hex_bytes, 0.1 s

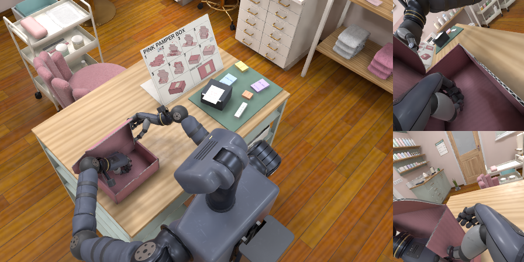R -235 1244 886, -65 51 -57, -66 0 75, 54, tips 14 11 125, 21 80 125, 4 80 126, -13 81 122, -27 83 109. L -265 1378 780, 8 99 10, -71 13 -70, 0, tips 15 -43 121, 21 -56 124, 4 -58 125, -13 -61 122, -27 -63 109. Base. Camera 2233, 2 81 59, 100 -3 0

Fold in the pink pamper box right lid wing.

8418698587CD8078766CB800800800800800800800800800800800800800800800800800800800800800E5B800800800800800800800800800800800800800800800800800800
